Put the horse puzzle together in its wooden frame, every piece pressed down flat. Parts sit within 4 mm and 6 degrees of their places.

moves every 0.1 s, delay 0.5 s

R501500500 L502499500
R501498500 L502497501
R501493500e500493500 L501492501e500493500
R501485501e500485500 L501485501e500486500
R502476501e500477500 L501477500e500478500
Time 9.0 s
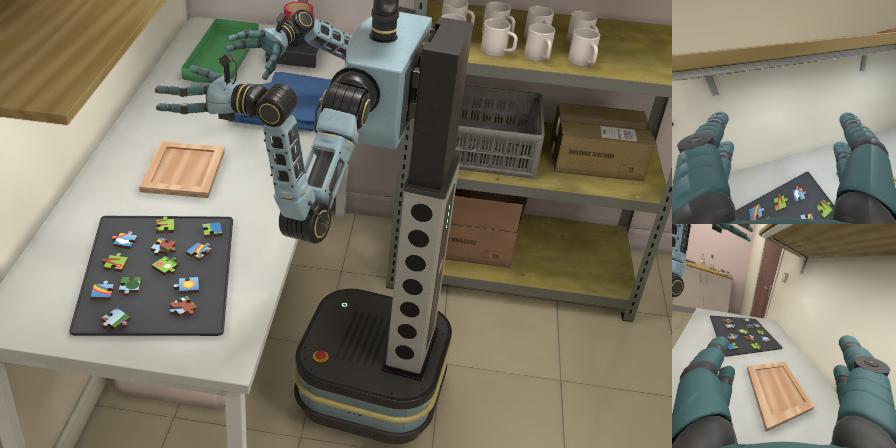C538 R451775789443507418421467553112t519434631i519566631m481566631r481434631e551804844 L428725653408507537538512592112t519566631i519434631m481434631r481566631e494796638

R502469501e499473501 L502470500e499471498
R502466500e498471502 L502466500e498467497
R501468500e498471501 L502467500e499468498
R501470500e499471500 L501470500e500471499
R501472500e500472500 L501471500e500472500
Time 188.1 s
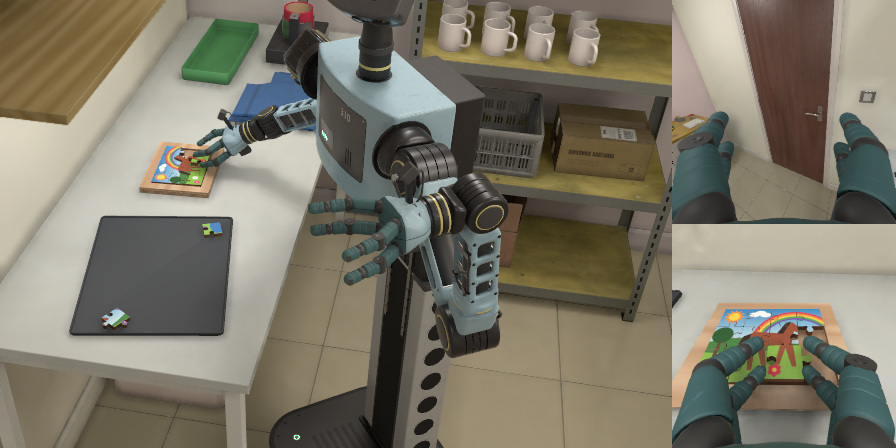C538 R421834760415552505506501600045t519469631i519530631m481528631r481473631e519763719 L507689485407507464465512593112t519566631i519434631m481434631r481566631e565760520

Rm500501500r500499500
Rm500503500r500497500
Rm500504501r500496501
Rm500506501r500494501
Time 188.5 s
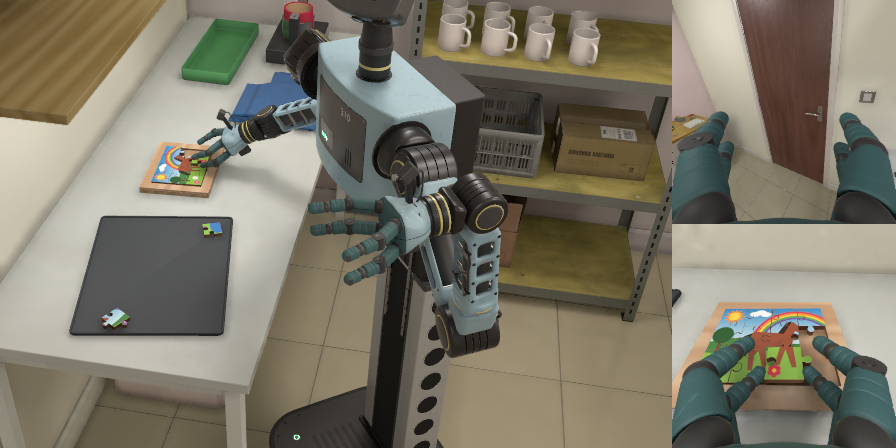C538 R421834759415553505506501600060t519462631i519538631m481528630r481472630e519762720 L507689485407507464465512593112t519566631i519434631m481434631r481566631e565760520

Rm500507501r500494501
Rr500495501
hold
R500496500
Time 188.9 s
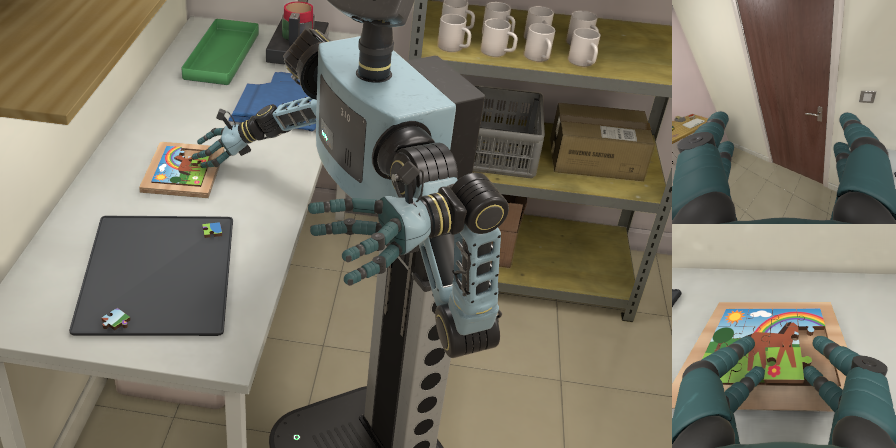C538 R421834759415553505506501600060t519462631i519538631m481530630r481470630e519762720 L507689485407507464465512593112t519566631i519434631m481434631r481566631e565760520

R500490500
R498487495499500500500r500499500
R494488486498500500500
R492493477497500501500
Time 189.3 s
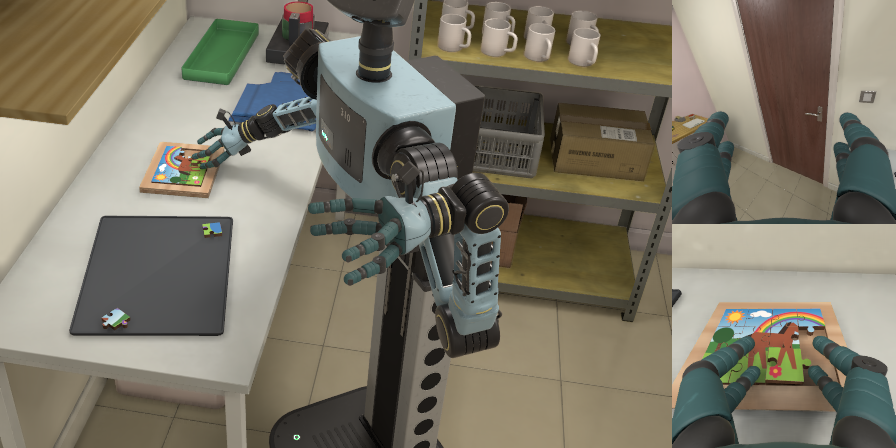C538 R421834759415553505506501600060t519462631i519538631m481536631r481464631e519762720 L507689485407507464465512593112t519566631i519434631m481434631r481566631e565760520

R490498471496500501500
R491502474496500501500
R494506484
R497508492
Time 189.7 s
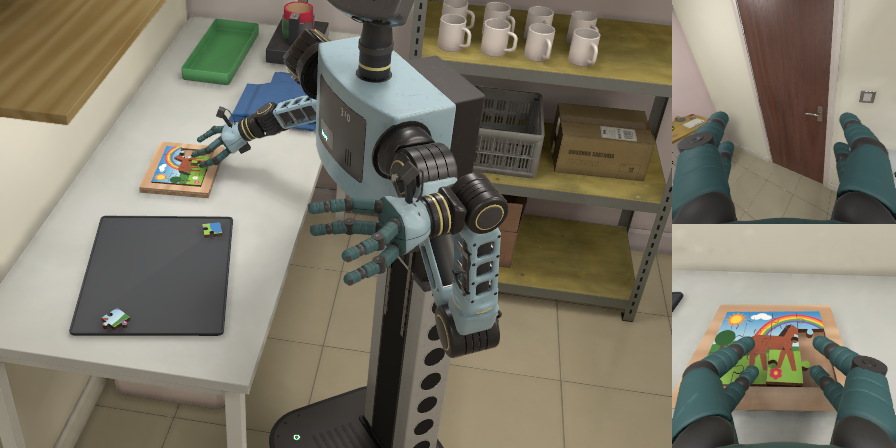C538 R421832759415553505506501600060t519462631i519538631m481538631r481463631e521760721 L507689485407507464465512593112t519566631i519434631m481434631r481566631e565760520

R499508497
R500508499
R500510499
R500512499
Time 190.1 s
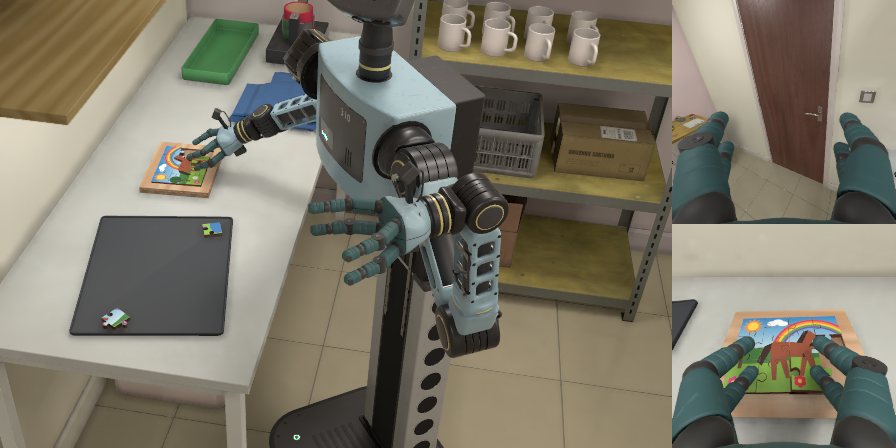C538 R419830751415553503506504600060t519462631i519538631m481538631r481462631e522759721 L507689485407507464465512593112t519566631i519434631m481434631r481566631e565760520

hold
hold
hold
Rm500501501
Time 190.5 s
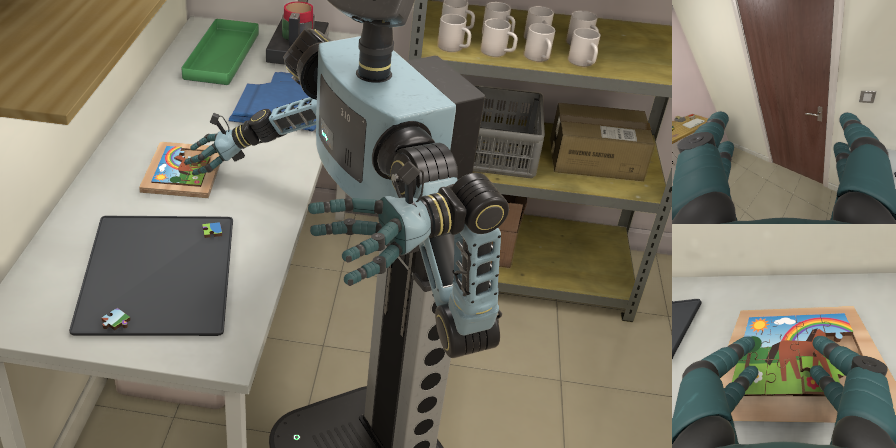C538 R418832749415552503506505600060t519462631i519538631m481538631r481462631e522761720 L507689485407507464465512593112t519566631i519434631m481434631r481566631e565760520

hold
R500504501
R499499500501500499500m500501501
R499492499503499499500
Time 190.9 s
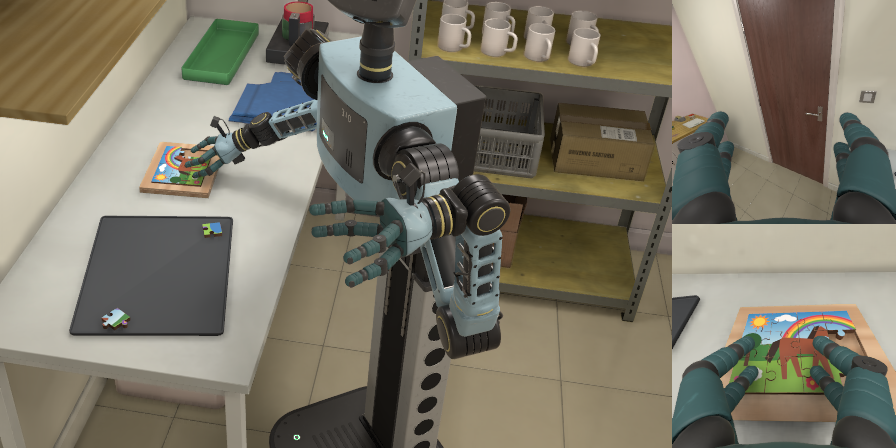C538 R418834749415552503506504600060t519462631i519538631m481538630r481462631e521763718 L507690484407507464465512593112t519566631i519434631m481434631r481566631e565760520

R498488496504499499500m500501501
R498485490502498500500
R496485479501496500500m500499500
R494487468500494501500
R490489454500491501500m500499499
R488492444500489501500
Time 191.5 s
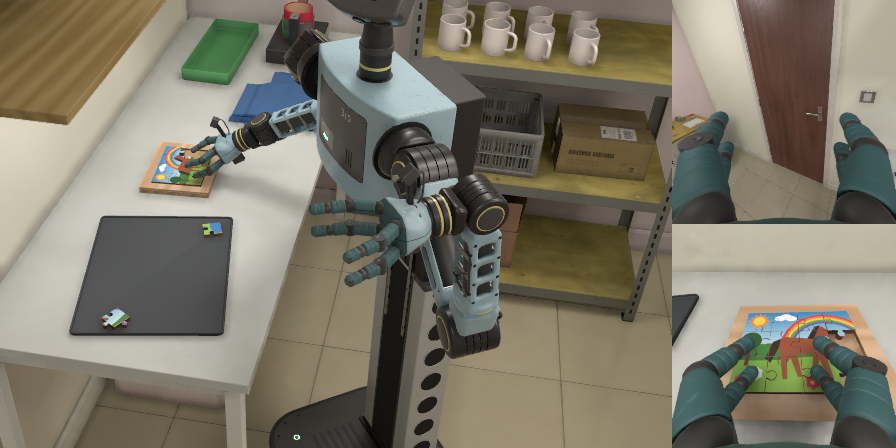C538 R418834749415553504506502600060t519462631i519538631m481538631r481462631e521762719 L507690485407507464465512593112t519566631i519434631m481434631r481566631e565760520

R486494436500487501500
R486495433500486501500
R486497432499486501500
R486498432499486500500
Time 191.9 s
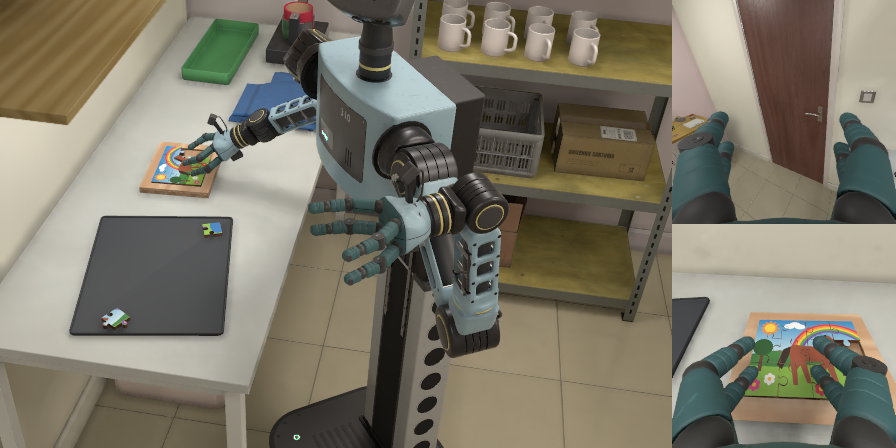C538 R417829743415553502503500600060t519462631i519538631m481538632r481462631e524757722 L507689485407507464465512593112t519566631i519434631m481434631r481566631e565760520

R486499432499486500500
R486500432499486500500e470499515
R486500432499486501500
R486500432499486501500
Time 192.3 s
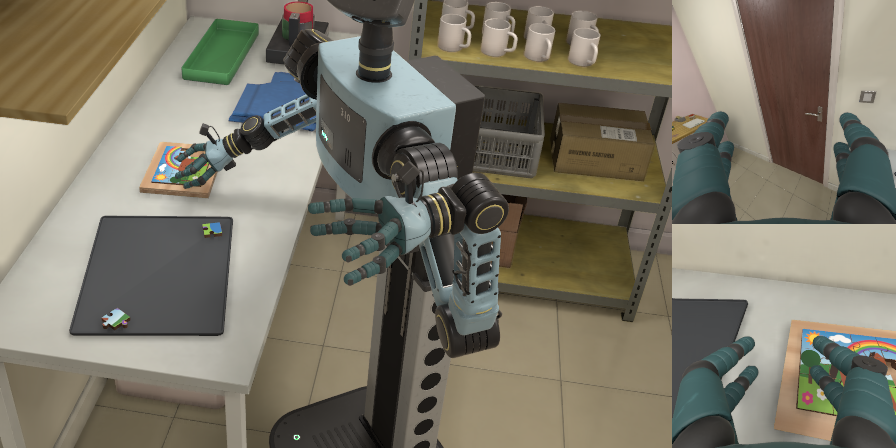C538 R414827724415552492490500600060t519462631i519538631m481538631r481462631e523755724 L507689485407507464465512593112t519566631i519434631m481434631r481566631e565760520

R486499432500486501500
R486499433500486500500
R486499433500487500500
R486500434499487500500
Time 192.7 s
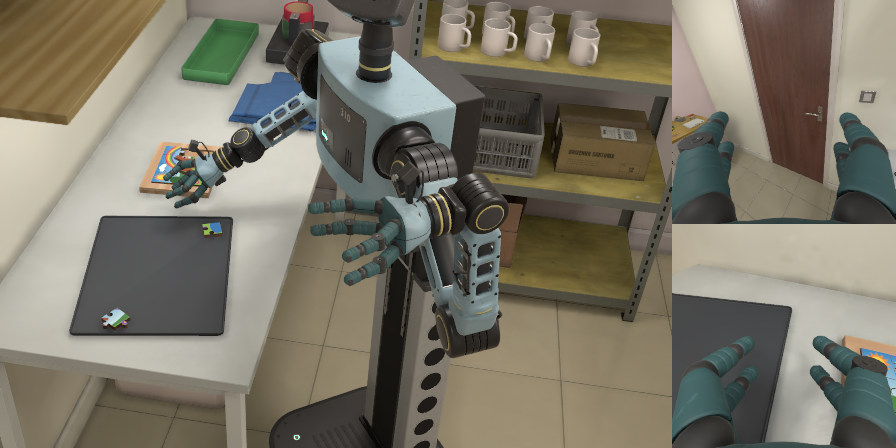C538 R410826701417551479475500597060t519462631i519538631m481538631r481462631e515753729 L507690485407507464465512593112t519566631i519434631m481434631r481566631e565760520

R486500434499486500500
R486500434499486500500e453512487
R486499433500486500500e454513482
R486500433500486500500e455514478
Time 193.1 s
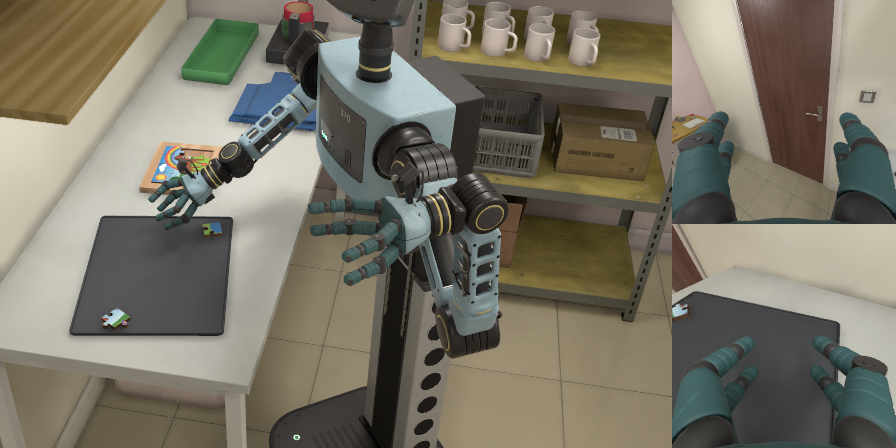C538 R406826678420550466461500592060t519462631i519538631m481538631r481462631e503755731 L507690485407507464465512593112t519566631i519434631m481434631r481566631e565760519

R486500432499486500500
R485502432499486500500
R485504432499486501500e451509466
R486506433499486501500e450505462
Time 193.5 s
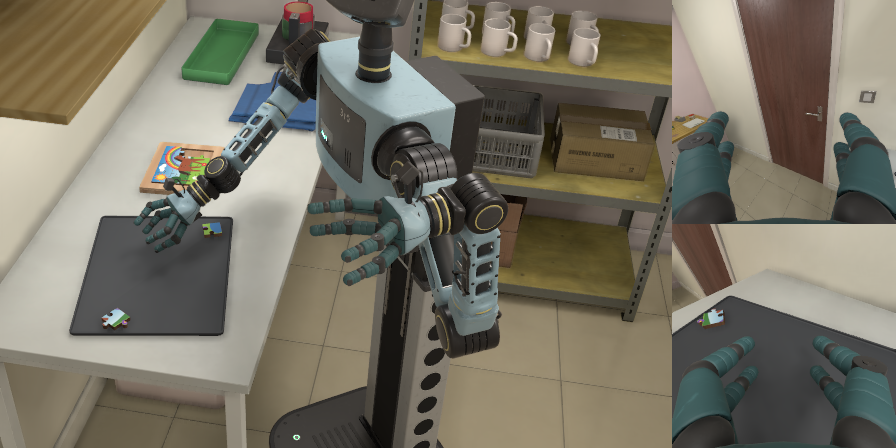C538 R402826656426550455448500586060t519462631i519538631m481538631r481462631e487758729 L506690485407507464465512593112t519566631i519434631m481434631r481566631e565760519

R488508441500487500500e456503463
R490509451500489500500e465503465
R493509464500492500500e476503472
R495508476e485502479
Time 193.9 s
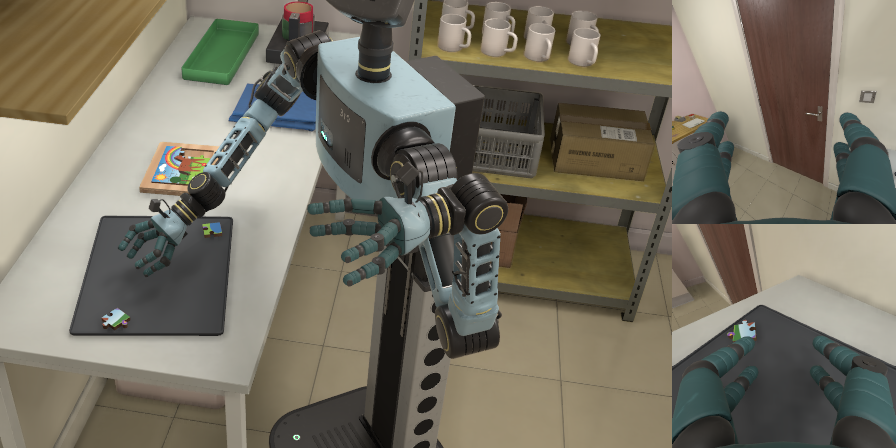C538 R398827634433549445436500577060t519462631i519538631m481538631r481462631e473764720 L506690485407507464465512593112t519566631i519434631m481434631r481566631e565760519

R498505487
hold
hold
hold
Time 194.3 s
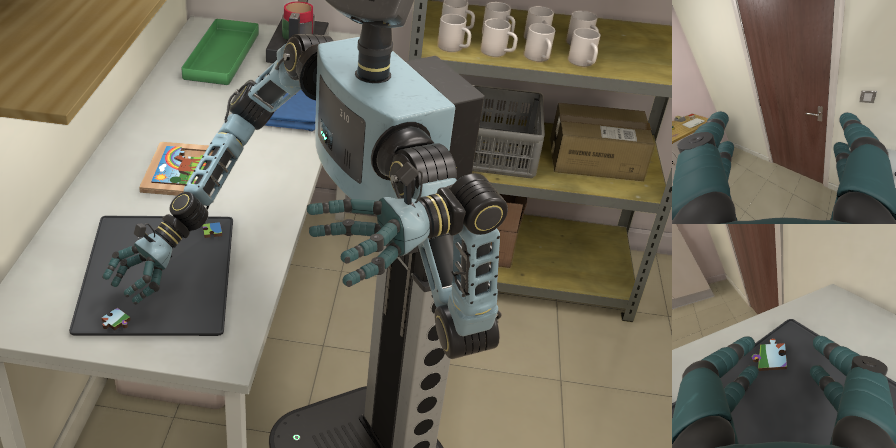C538 R395830613441549436426500568060t519462631i519538631m481538631r481462631e460766708 L506690484407507464465512593112t519566631i519434631m481434631r481566631e565760519

hold
R499507502499499500500t500502500i500497500m500497500r500503500
R499513502t500507499i500490499m500490499r500510499
R500518502t500503500i500496500m500496500r500504500
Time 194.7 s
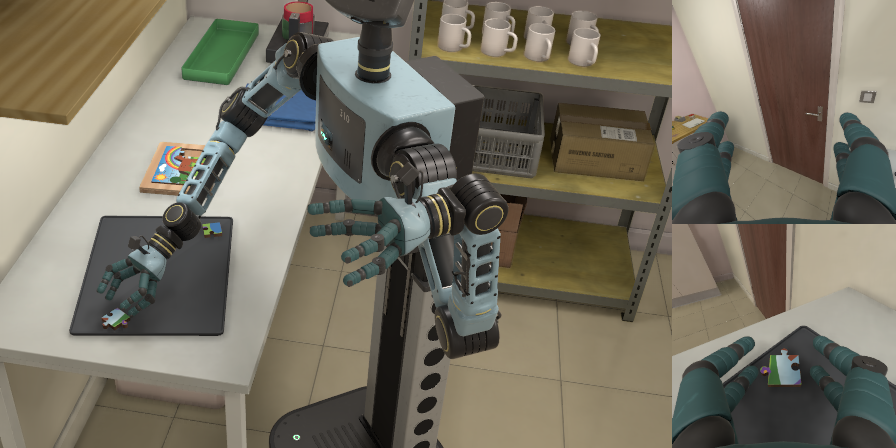C538 R394832607443549433424500565060t519462631i519538631m481538631r481462631e457767702 L507690485407507464465512593112t519566631i519434631m481434631r481566631e565760519

R500516502t500508499i500488498m500488498r500512498
R501513501t500499500i500502500m500503500r500498500
R501509501
R501506501i500506501m500506501r500494501
hold
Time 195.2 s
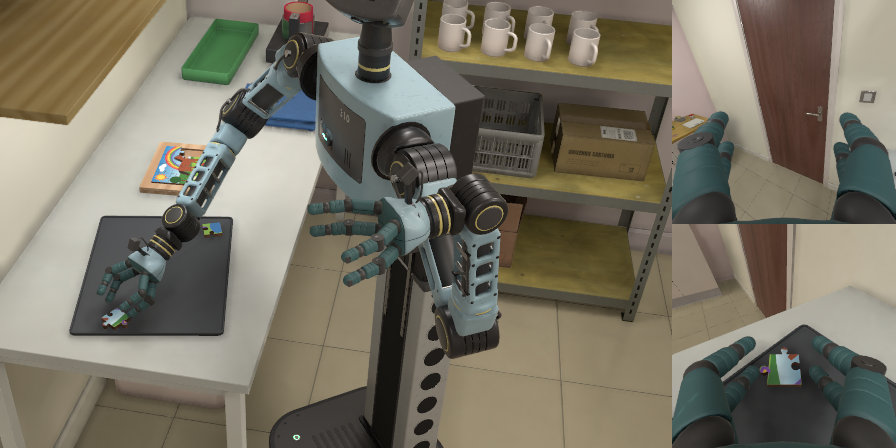C538 R394833607444548433423500564055t519464631i519535631m481535631r481465631e458768701 L506690485407507464465512593112t519566631i519434631m481434631r481566631e565760519

hold
R501501501500500499500r500498500
hold
Rm500502501
